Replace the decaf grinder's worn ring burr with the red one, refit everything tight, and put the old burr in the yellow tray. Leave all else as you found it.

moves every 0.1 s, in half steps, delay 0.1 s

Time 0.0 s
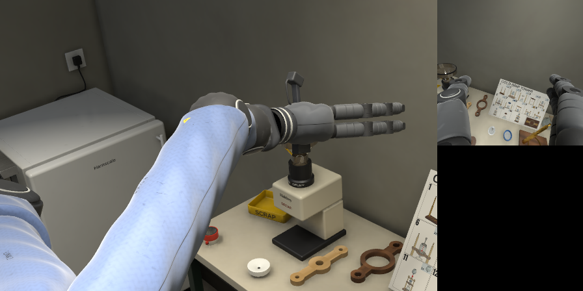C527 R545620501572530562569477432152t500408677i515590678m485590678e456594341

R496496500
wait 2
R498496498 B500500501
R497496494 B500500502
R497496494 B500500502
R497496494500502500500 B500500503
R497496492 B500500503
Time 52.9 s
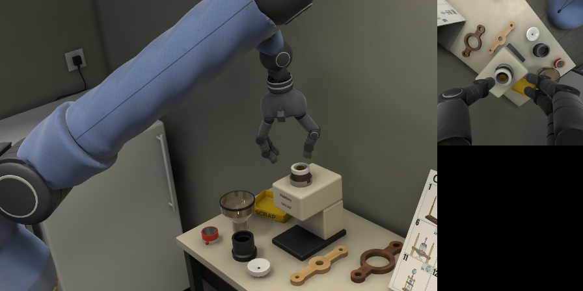C527 R527682592502600502403502525060t500458677i515541678m485540678e514553489

R516512500497506504500
R504514498
R500512498500502498500
hold
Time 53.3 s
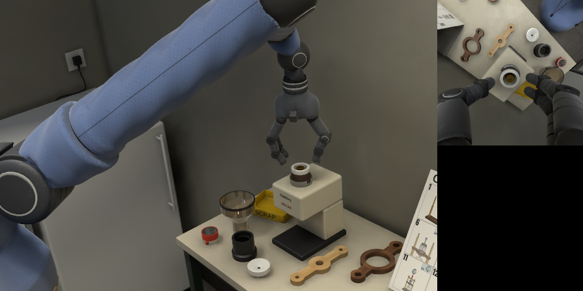C527 R530685592500600500404500528060t500458677i515541678m485540678e515554491

hold
hold
R498496498
R498504498t500505500i500495500m500495500
R500518498
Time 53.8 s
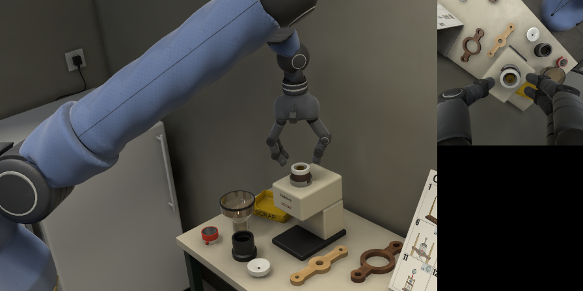C527 R530685593500600500404500528060t500458677i515541678m485540678e515555492

R500526498502500500500t500505500i500495500m500495500
R500526498t500505500i500495500m500495500
R498518498t500506500i500495500m500495500
Rt500506500i500495500m500495500
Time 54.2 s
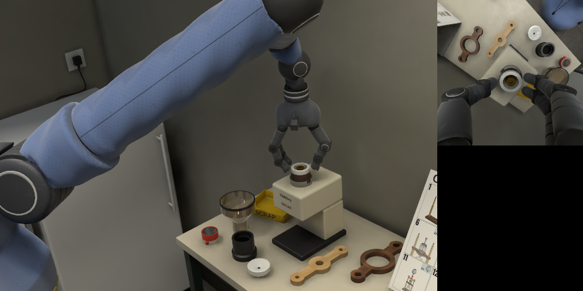C527 R530691593500600500404500528047t500465677i515534678m485534678e517558493

R496498499t500506500i500495500m500495500
Rt500501500i500499500m500495500
Rt500502499i500498499m500499500
Rt500506498i500496499m500498499
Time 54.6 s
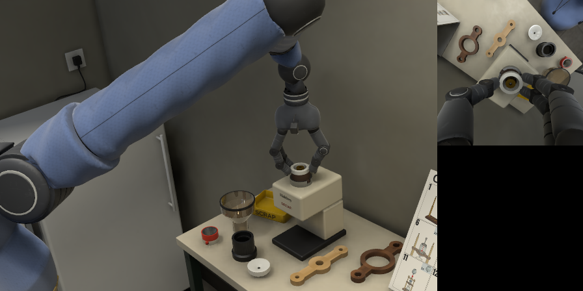C527 R530692593500600500404500528040t500468677i515532679m485530678e517559492

Rt500510497i500493498m500496498
Rt500512497i500492498m500493498
Rt500510497i500491498
R498488498
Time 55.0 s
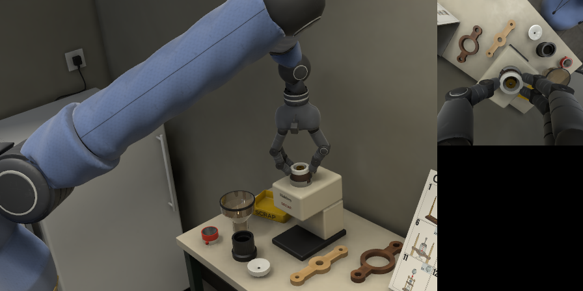C527 R530692593500600500404500528038t500470676i515531678m485530678e518559492

R498474498
R496468499
R494472499
R488478500500502500500
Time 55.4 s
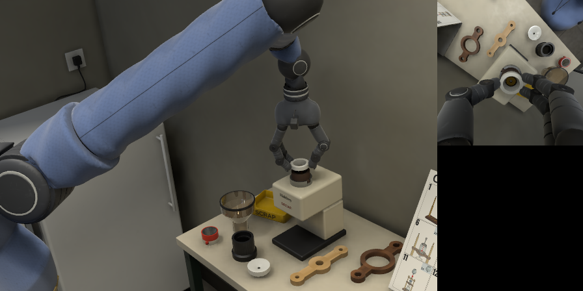C527 R530688593500600500404500528038t500470676i515531678m485530678e516556491

R482482502
R463484507500506500500
R435484512498512500500e494490517
R411486515498516500500e495492523
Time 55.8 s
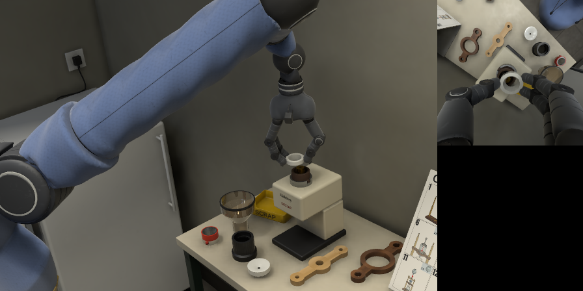C527 R526685594500600501405500530038t500470676i515531678m485530678e515555491

R398490519500520500500e499498524
R393498517500522502500e500502530
R393504517500524502500e499500536
R396512519500526502500
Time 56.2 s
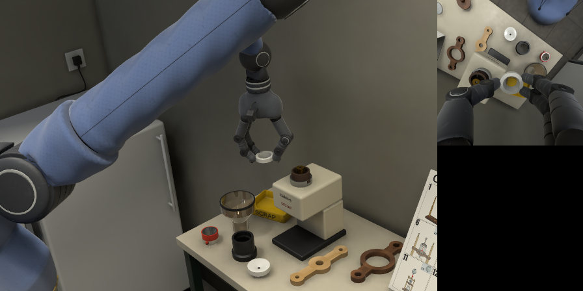C527 R503684598501600500411501545038t500470676i515531678m485530678e513552500

R396520519500528502500
R398532519500528502500
R405544516500528502500
R415558515502528504500
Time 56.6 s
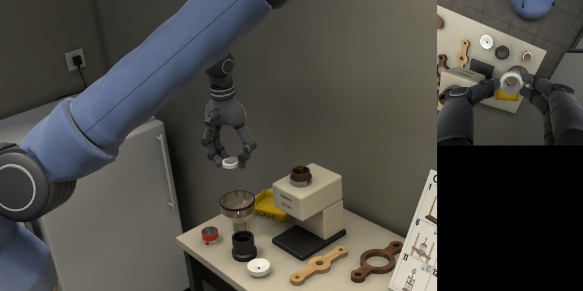C527 R481690603502600499422502563038t500470676i515531678m485530678e511552514

R427572511502526504500
R445584509502522502500
R463590507502518502500
R478582503502514502500
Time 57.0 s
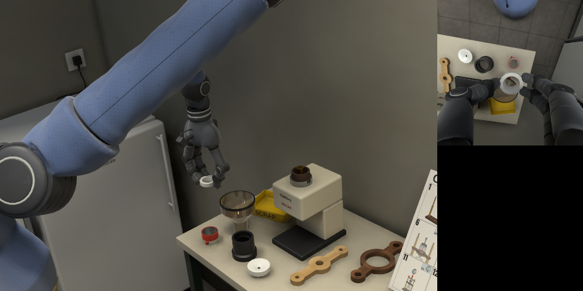C527 R468707606501600499435501576038t500470676i515531678m485530678e511558531

R490566499502510502500
R496540499502506502500
R498516496
hold
